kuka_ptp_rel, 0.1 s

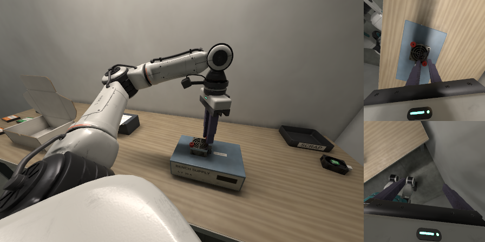R joints -15 142 38 82 -41 105 -155, 397 -315 305, 0 0 -100, 0 -100 0, 128. L joints 119 62 -97 107 109 -104 -159, 406 305 127, 0 0 -100, 45 90 0, 25. Torso joints 208. Base. Head 54 30. Camera 122 73 401, 50 70 -50, 81 -58 0

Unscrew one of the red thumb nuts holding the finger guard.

L: PTP_REL {A1 -0.06, A2 -0.03, A3 -0.01, A4 -0.05, A5 -0.04, A6 0.04, A7 -0.24}
